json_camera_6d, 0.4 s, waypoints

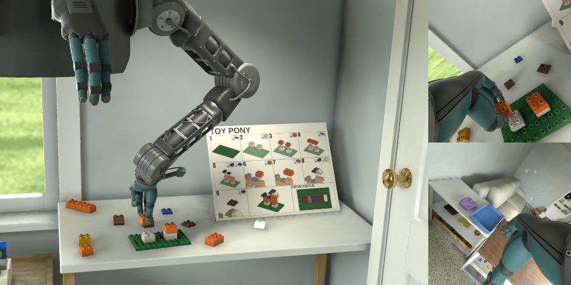R -184 -83 970, -3 96 26, 41 25 -88, 96, tips 15 -12 123, 21 106 124, 4 106 125, -13 107 122. L -190 207 1810, -4 96 27, 35 26 -90, 25, tips 15 -26 124, 23 -67 125, 6 -66 125, -11 -43 56. Base. Camera 1535, 3 -96 -26
{"right": {"position": [-0.184, -0.083, 0.970], "rotation": [0.912, -0.077, 0.402, 0.408, 0.253, -0.877], "gripper": 0.096, "thumb": [0.015, -0.012, 0.123], "index": [0.021, 0.106, 0.124], "middle": [0.004, 0.106, 0.125], "ring": [-0.013, 0.107, 0.122]}, "left": {"position": [-0.190, 0.207, 1.810], "rotation": [0.938, -0.058, 0.343, 0.346, 0.262, -0.901], "gripper": 0.025, "thumb": [0.015, -0.026, 0.124], "index": [0.023, -0.067, 0.125], "middle": [0.006, -0.066, 0.125], "ring": [-0.011, -0.043, 0.056]}, "base": [0.000, 0.000, 0.000]}

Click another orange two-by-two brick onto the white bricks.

{"right": {"position": [-0.184, -0.083, 0.970], "rotation": [0.912, -0.077, 0.402, 0.408, 0.253, -0.877], "gripper": 0.096, "thumb": [0.015, -0.012, 0.123], "index": [0.021, 0.106, 0.124], "middle": [0.004, 0.106, 0.125], "ring": [-0.013, 0.107, 0.122]}, "left": {"position": [-0.185, 0.227, 1.809], "rotation": [0.949, -0.061, 0.308, 0.313, 0.264, -0.912], "gripper": 0.010, "thumb": [0.018, -0.060, 0.110], "index": [0.021, -0.049, 0.119], "middle": [0.005, -0.048, 0.117], "ring": [-0.011, -0.043, 0.056]}, "base": [0.000, 0.000, 0.000]}
